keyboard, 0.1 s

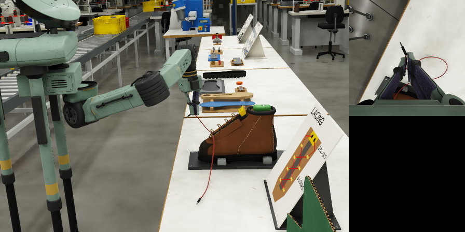R 55 522 1777, 7 100 0, 89 -7 45, 2. Base. Camera 647, -1 29 96, 100 5 0

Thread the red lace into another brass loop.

> a9 r5 s24 i1 e7 l1 x2
